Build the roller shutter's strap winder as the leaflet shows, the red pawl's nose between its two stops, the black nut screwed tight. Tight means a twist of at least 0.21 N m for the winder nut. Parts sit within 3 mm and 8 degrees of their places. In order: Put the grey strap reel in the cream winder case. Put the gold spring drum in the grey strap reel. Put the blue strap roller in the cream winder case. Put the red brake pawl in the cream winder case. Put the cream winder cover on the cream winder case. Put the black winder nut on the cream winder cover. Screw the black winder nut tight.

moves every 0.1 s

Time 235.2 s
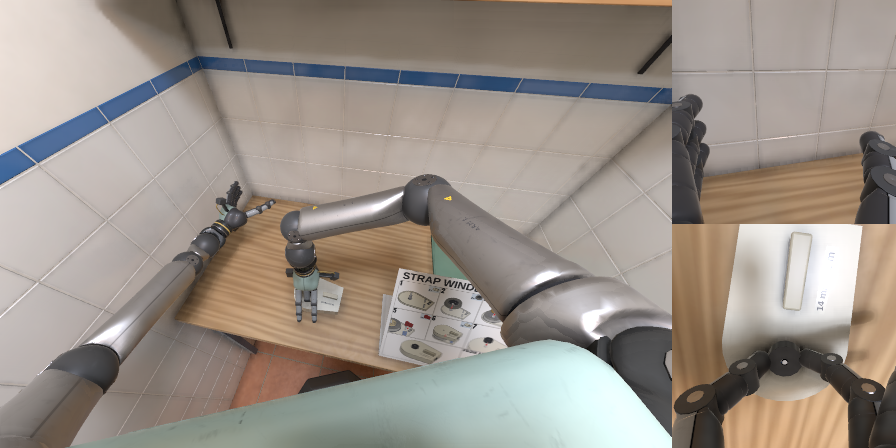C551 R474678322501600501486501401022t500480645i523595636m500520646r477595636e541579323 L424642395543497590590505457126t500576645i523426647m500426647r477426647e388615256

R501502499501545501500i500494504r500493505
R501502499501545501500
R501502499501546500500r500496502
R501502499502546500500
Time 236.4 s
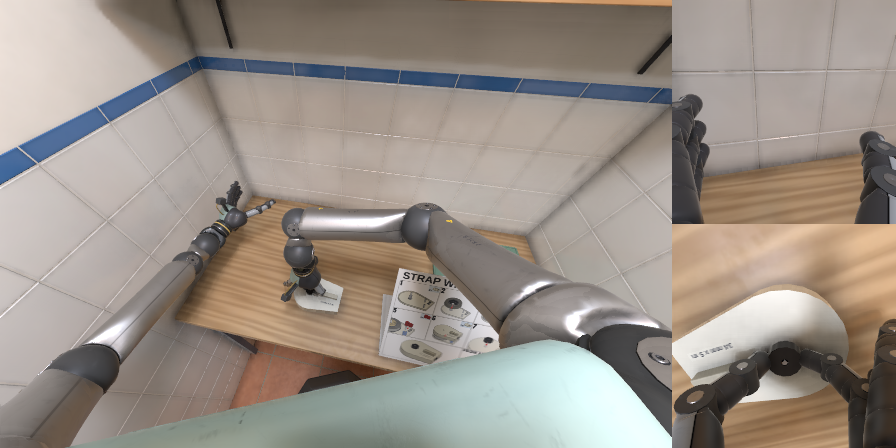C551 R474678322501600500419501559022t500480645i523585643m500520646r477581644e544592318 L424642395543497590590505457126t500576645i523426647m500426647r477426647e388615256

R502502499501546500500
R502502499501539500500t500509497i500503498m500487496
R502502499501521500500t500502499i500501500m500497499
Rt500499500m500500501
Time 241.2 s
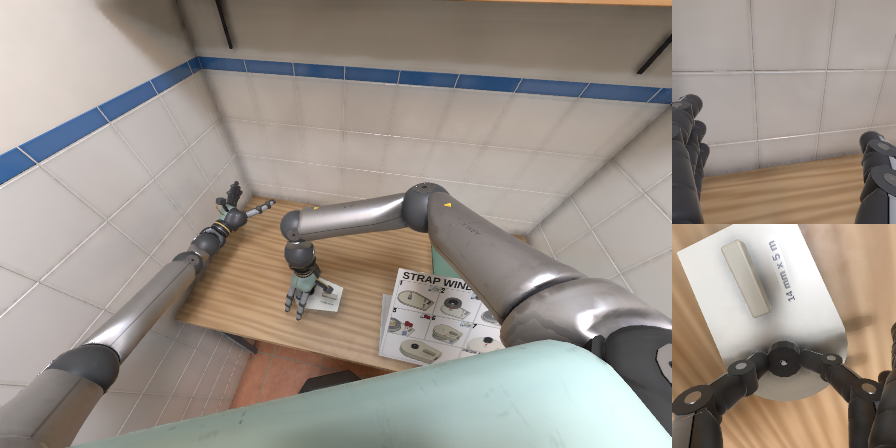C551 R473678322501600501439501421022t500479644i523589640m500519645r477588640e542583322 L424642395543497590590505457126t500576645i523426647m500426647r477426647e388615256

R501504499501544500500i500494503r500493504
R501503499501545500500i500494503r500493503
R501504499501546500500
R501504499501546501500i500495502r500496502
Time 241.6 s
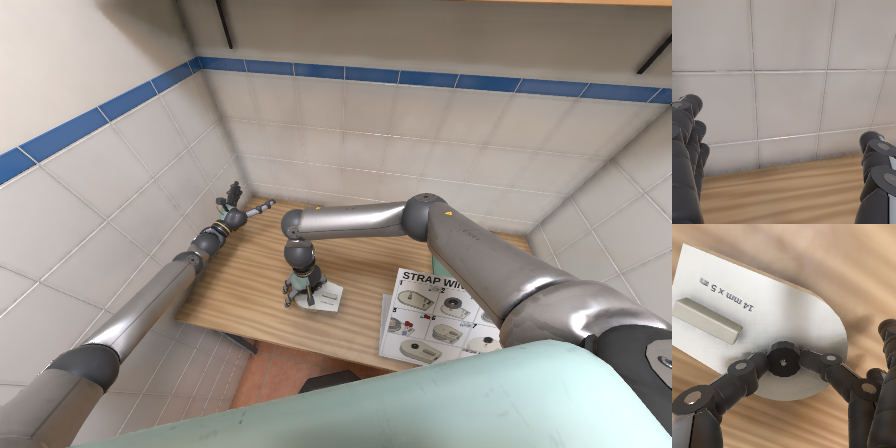C551 R473678322501600500403501477022t500479644i523582643m500519645r477579644e543588320 L424642395543497590590505457126t500576645i523426647m500426647r477426647e388615256

R501503499501545501500
R501503499501546500500
R501504499501545500500
R501504499501544500500
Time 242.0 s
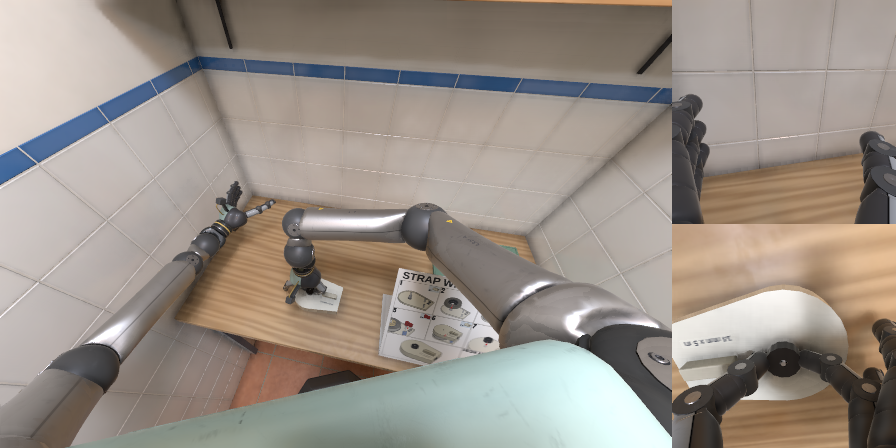C551 R473679322501600500410501543022t500479644i523578645m500518645r477578645e544593318 L424642395543497590590505457126t500576645i523426647m500426647r477426647e388615256

R501504499501545500500
R501504499501545500500
R502503499501539501500t500511497m500484495
R501504498500521501500t500502499m500496499
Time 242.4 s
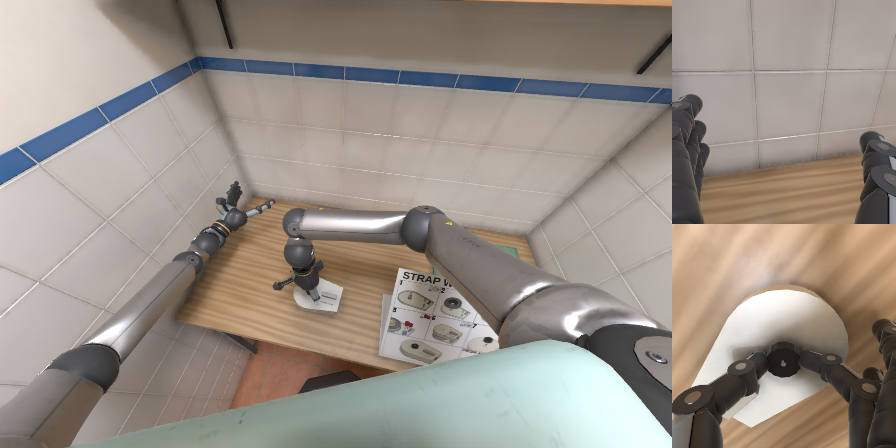C551 R474679322501600500455500589022t500479644i523578645m500519645r477578645e544594317 L424642395543497590590505457126t500576645i523426647m500426647r477426647e388615257

R501504498500506500500t500499500m500500501
R501504499500497500500m500501500
R501503499500493500500m500499500
R502500498500489500500t500499500m500500499
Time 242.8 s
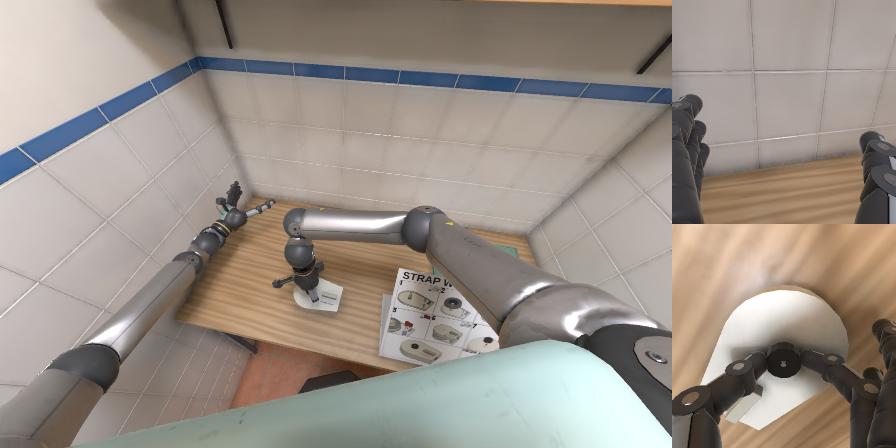C551 R473679322501600500455500590025t500478644i523578645m500520645r477578645e544593317 L424642395543497590590505457126t500576645i523426647m500426647r477426647e388615256

R502497499500486500500t500497500m500502500
R501496499500485500500t500493500i500508496m500506500r500508496
R501496499500484500500t500492501i500514493m500507501r500514492
R501497498500485500500t500494501i500514492r500519488
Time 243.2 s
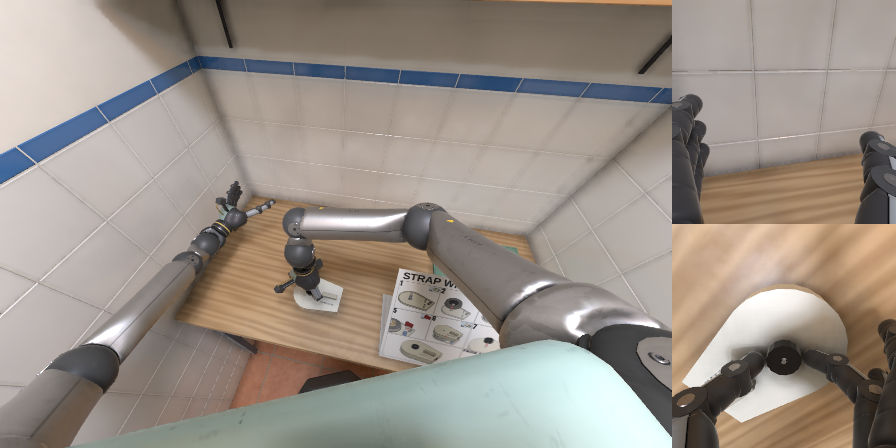C551 R474678322501600500437500578035t500473644i523585642m500525646r477584642e544592318 L424642394543497590590505457126t500576645i523426647m500426647r477426647e388615256

R501498499500485500500t500497501i500513491m500503501
R501499500500484500500i500511491r500511492
R501499500500474500500i500509493r500507494
R501499499499462500500r500505496
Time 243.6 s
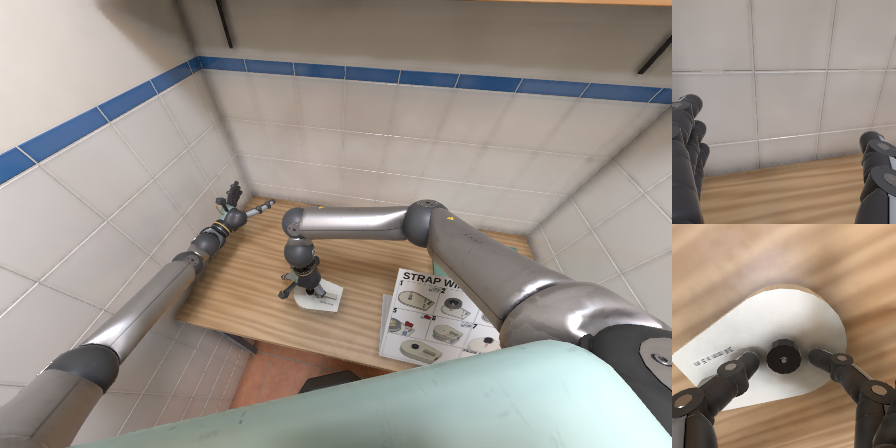C551 R474677322501600501417500555041t500470645i523599632m500528647r477599632e544590319 L424642395543497590590505457126t500576645i523426647m500426647r477426647e388615256

R501499499499457499500t500501500i500503498
R501499499499455499500
R501500499499454500500
R501500499499455500500
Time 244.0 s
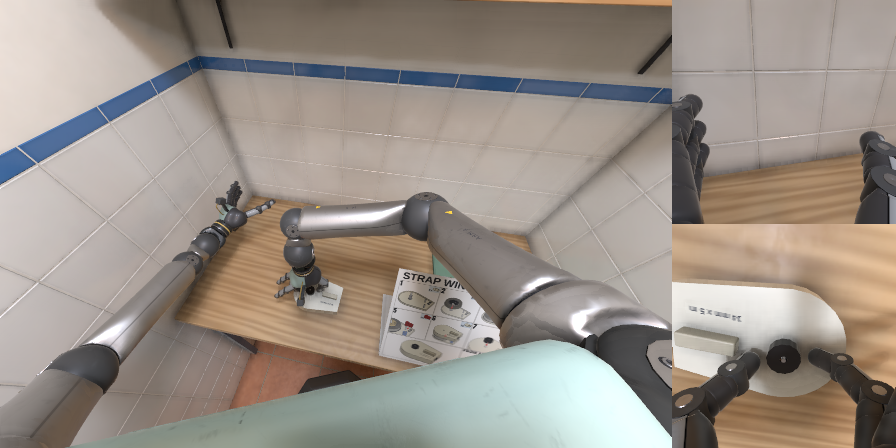C551 R474677322501600500400501491041t500470645i523603629m500528647r477602629e543586320 L424642395543497590590505457126t500576645i523426647m500426647r477426647e388615256

R502499499499455500500
R502498499499455500500
R501499499499455500500
R501499500499455500500
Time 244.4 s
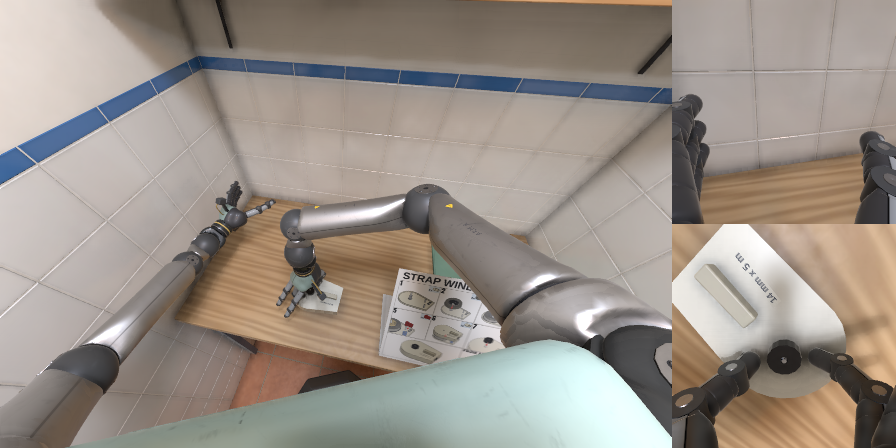C551 R474677322501600500428501430040t500470645i523602629m500528647r477602629e542582322 L424642395543497590590505457126t500576645i523426647m500426647r477426647e388615256

R501500500499455500500
R501499499499454500500
R501499499499454500500
R502499500500456500500
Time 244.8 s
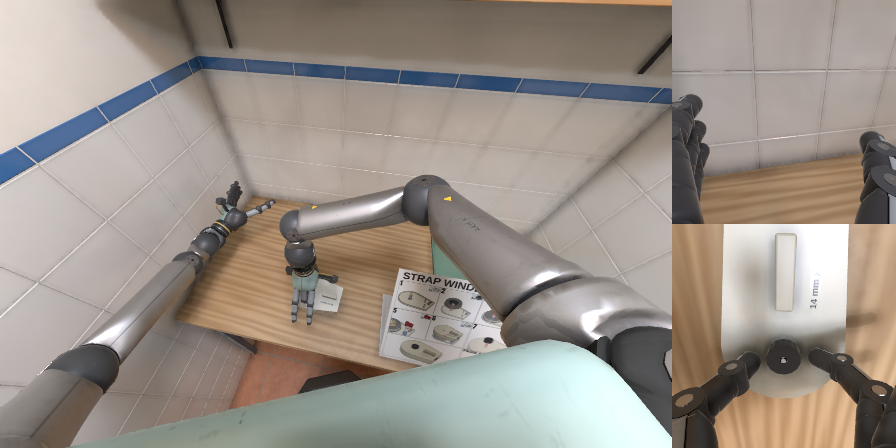C551 R474677322501600500490500400040t500470645i523602629m500528647r477602629e541578323 L424642395543497590590505457126t500576645i523426647m500426647r477426647e388615256

R501499499499456500500
R501499499499455500500
R501499499499460500500
R501499499500476500500
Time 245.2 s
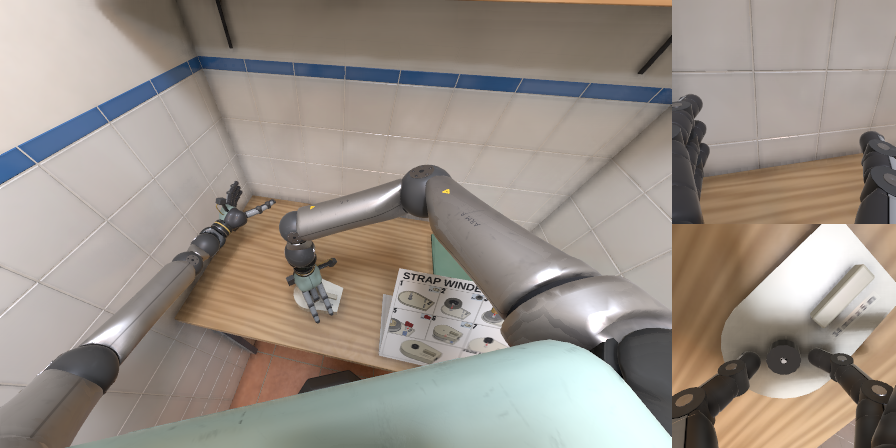C551 R474677322500600500553500415040t500470645i523602629m500528647r477602629e540573324 L424642395543497590590505457126t500576645i523426647m500426647r477426647e388615256

R502500499500492500500
hold
R501499500
Rt500502500m500498500
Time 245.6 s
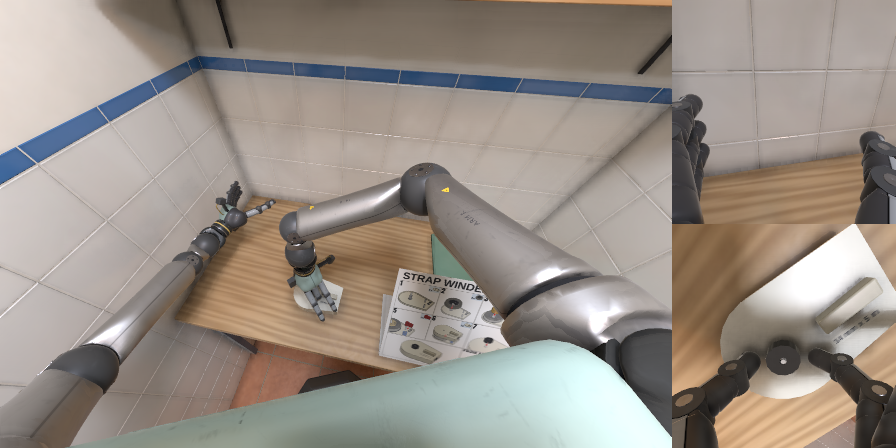C551 R474677322501600500559500419040t500470645i523602629m500528647r477602629e539572324 L424642395543497590590505457126t500576645i523426647m500426647r477426647e388615256

R501499499500501500500t500505500m500495500
Rt500505500m500495500
R501499500500501500500t500505500m500495500
R501499500501502500500t500505500m500495500
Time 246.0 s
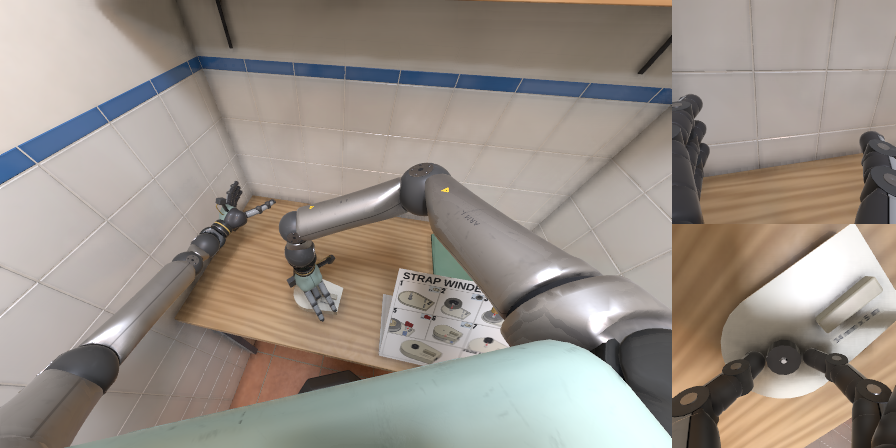C551 R474677322501600500558500418031t500475645i523602629m500523647r477602629e539572324 L424642395543497590590505457126t500576645i523426647m500426647r477426647e388615256

R501499499501502500500t500505500m500495500
R501499499500503500500t500505500m500499500
R501500499500508500500t500501499m500498499
R501502499500515500500t500507498i500499501m500488496r500497502
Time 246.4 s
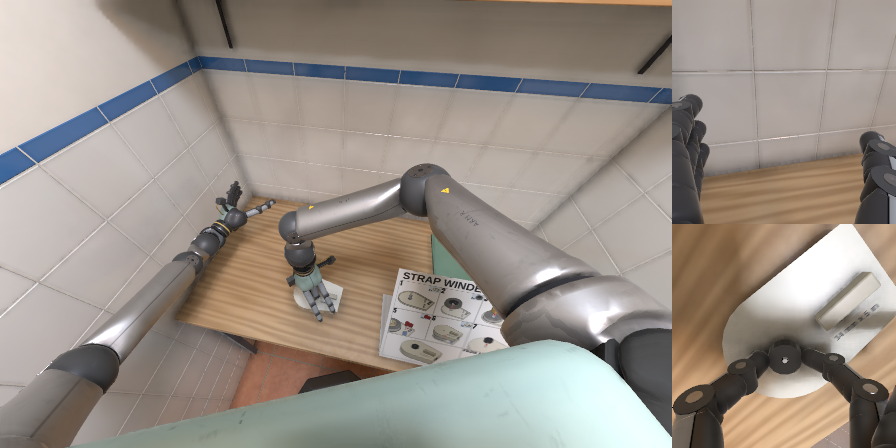C551 R474677322501600500552500414026t500478645i523602629m500522647r477602629e539573324 L424642395543497590590505457126t500576645i523426647m500426647r477426647e388615256

R502503499501527500500t500513495i500496504m500478491r500494505
R502504499501538501500t500517493i500493506m500474489r500494505
R501504499501543501500i500493506r500494505
R501504499501545500500t500516494i500493505r500494505
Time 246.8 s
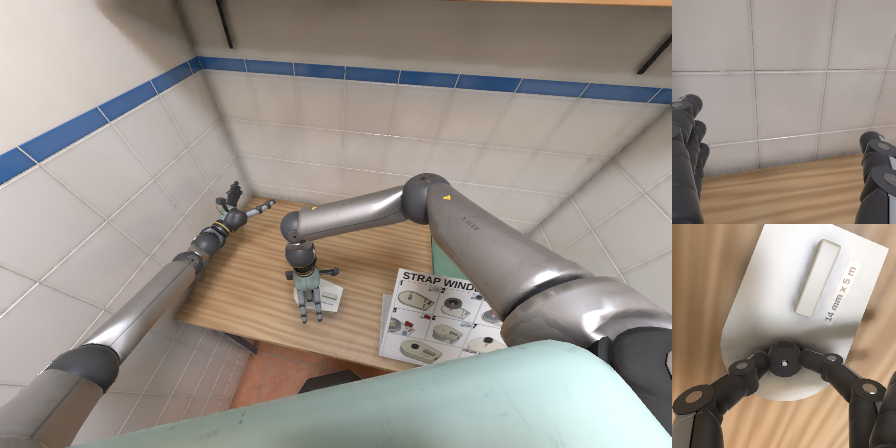C551 R474678322500600500503500400022t500480644i523597634m500519645r477596634e541578323 L424642395543497590590505457126t500576645i523426647m500426647r477426647e388615256

R501504499501546500500i500493505r500493505
R501504499501545500500r500493504
R501503499501545500500i500493504m500476491r500494504
R501504499501545500500r500494504
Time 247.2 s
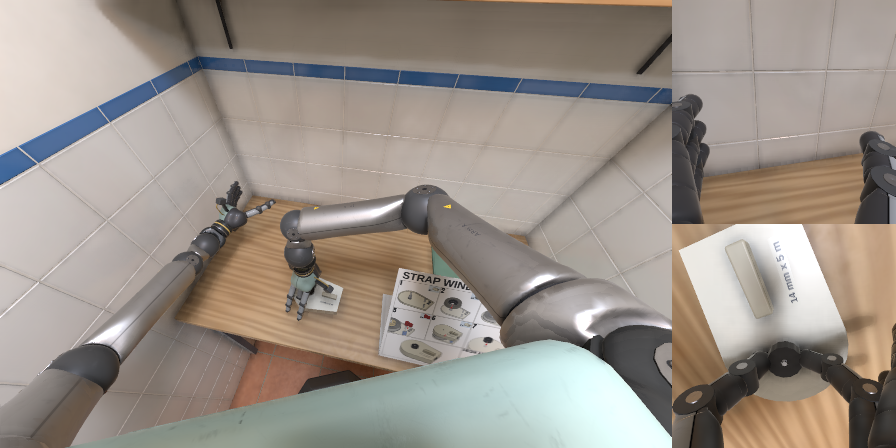C551 R474678322501600500440501420022t500480644i523589639m500519645r477588640e542584321 L424642395543497590590505457126t500576645i523426647m500426647r477426647e388615256

R501504499501545501500i500495503r500493504
R501503499501545501500i500494503r500496502
R501499499500494500500
Rr500498501
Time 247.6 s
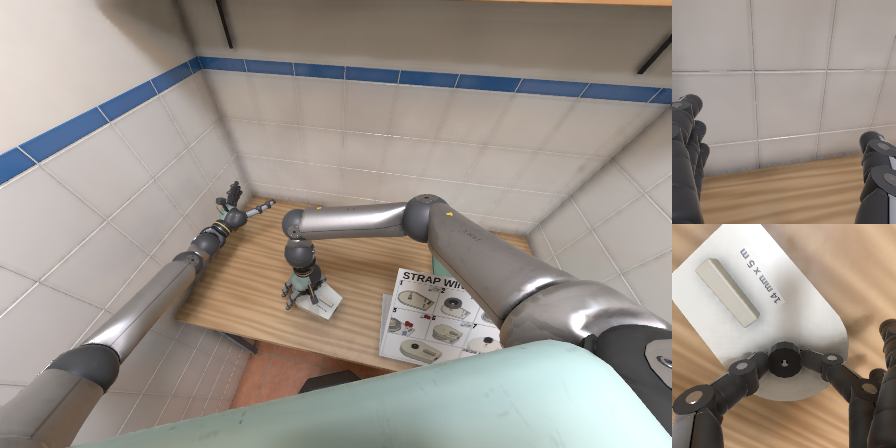C551 R473678322500600500415500448022t500480644i523582643m500519646r477583643e543587320 L424642395543497590590505457126t500576645i523426647m500426647r477426647e388615256

Ri500496501
hold
hold
R501498499t500513496m500480493e498495502
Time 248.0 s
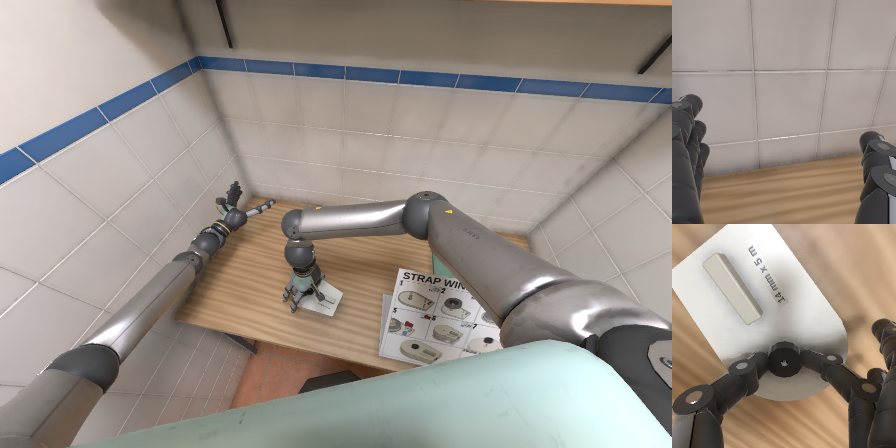C551 R473678322501600500420500440022t500480644i523578644m500519646r477581644e543586320 L424642395543497590590505457126t500576645i523426647m500426647r477426647e388615256

R501496499500501500500t500505499m500492498e497492503
R501495500t500499500i500501500m500499500e497491503
R501495499500500500500m500501500e498491503
R501495499
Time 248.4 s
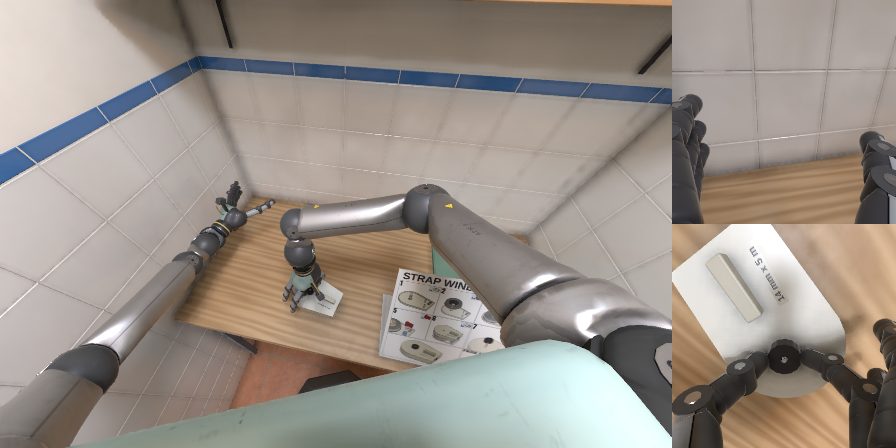C551 R473677322501600500420501441026t500478645i523579644m500521647r477581644e543583321 L424642394543497590590505457126t500576645i523426647m500426647r477426647e388615256

Rt500500499m500501499
Rt500498499m500502499
Rt500494500i500506497m500504500r500506496
Ri500515492r500513492
Ri500517490m500503501r500516489
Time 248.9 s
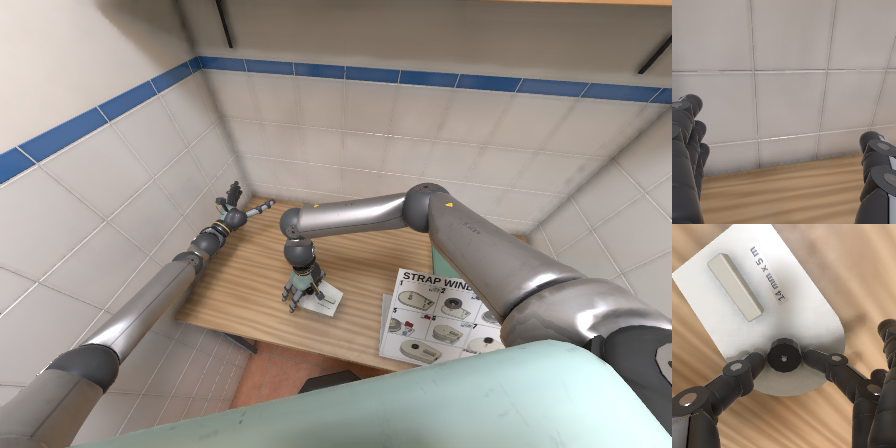C551 R473677322501600500420501441032t500474644i523585642m500524646r477586641e542582322 L424642395543497590590505457126t500576645i523426647m500426647r477426647e388615256

Ri500514490r500513491
Ri500510492m500502500r500510492
Rt500501500i500508494m500498500r500507494e498494502
Rt500504500m500495500
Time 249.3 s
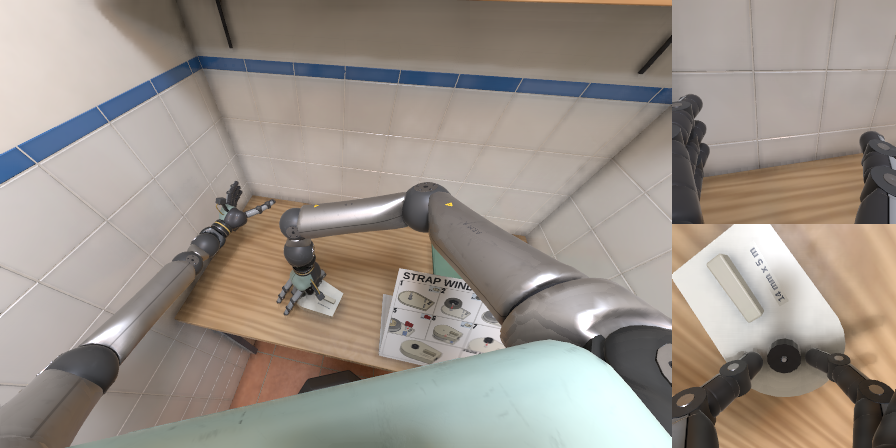C551 R474677322501600500420501440036t500473645i523601631m500526647r477600631e542581322 L424642395543497590590505457126t500576645i523426647m500426647r477426647e388615256

hold
Rt500504500m500495500
Rt500504500m500495500
Rt500504500m500495500
Rt500504501m500500499
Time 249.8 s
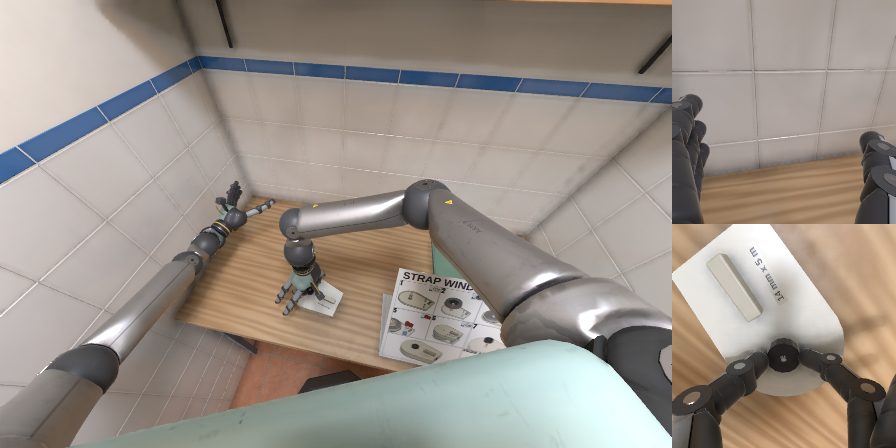C551 R473676322501600500420501441025t500478645i523601631m500520647r477602629e542581322 L424642395543497590590505457126t500576645i523426647m500426647r477426647e388615256

Rt500499500m500497499
Rt500507498i500499500m500486495r500499501
Rt500514494i500497503m500474489r500497503
Rt500520491i500494505m500468484r500494505
Rt500519492i500494505m500471486r500494505
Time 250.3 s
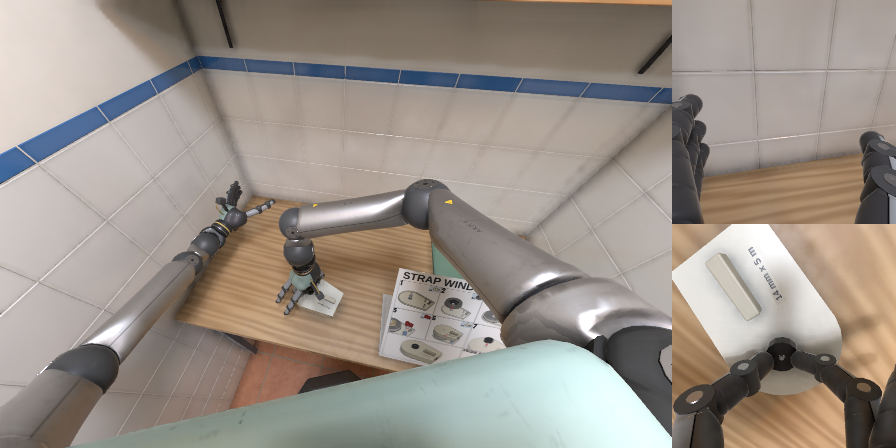C551 R473676322501600500420501440010t500484643i523596635m500511644r477599632e542581322 L424642395543497590590505457126t500576645i523426647m500426647r477426647e388615256

Rt500512495i500494504m500480491r500494505
Rt500512496m500481492r500494505
Rt500512495i500498501m500480491r500493505
Rt500513495i500501499m500479490r500493504
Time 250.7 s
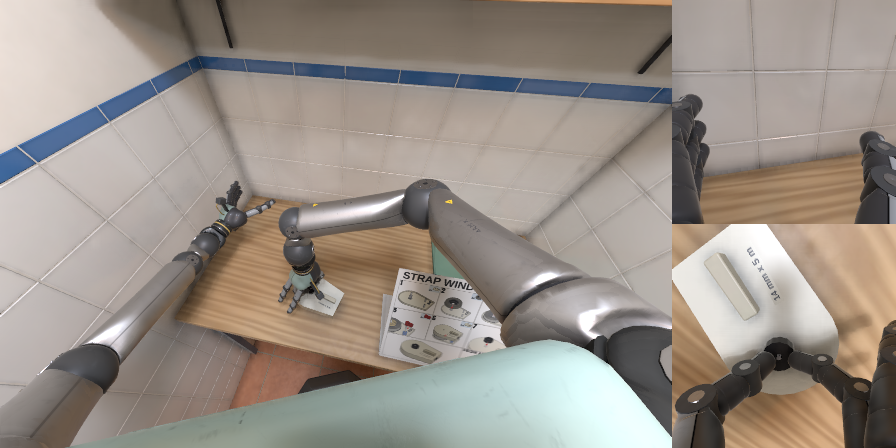C551 R473676322501600500420500440010t500483643i523587641m500511644r477591638e542580323 L424642395543497590590505457126t500576645i523426647m500426647r477426647e388615256

R503503500t500514494m500478489r500493504
R503504500500501500500t500515494i500503498m500477488r500493504
R503505500500502500500r500493504
R503505500500502500500t500515493i500503498r500493504
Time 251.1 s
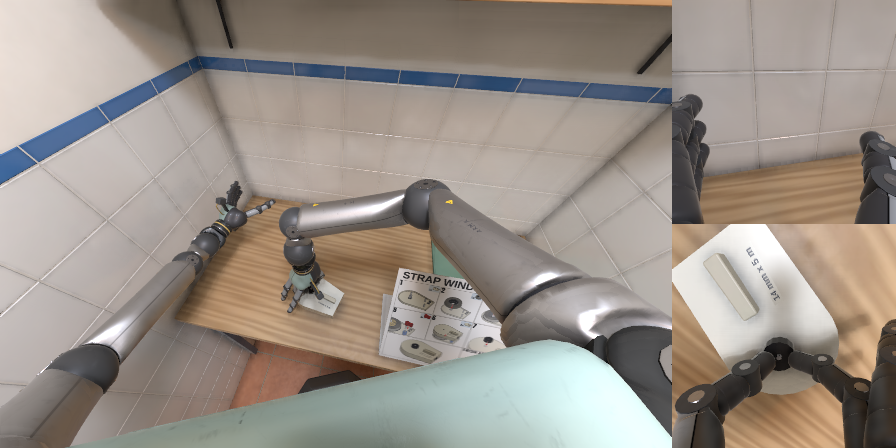C551 R473676322500600500419500442011t500483643i523586642m500511644r477583643e542581323 L424642395543497590590505457126t500576645i523426647m500426647r477426647e388615257

R503505500500502500500
R503505500500503500500r500496502
R503505500500505500500
R502505499500507500500
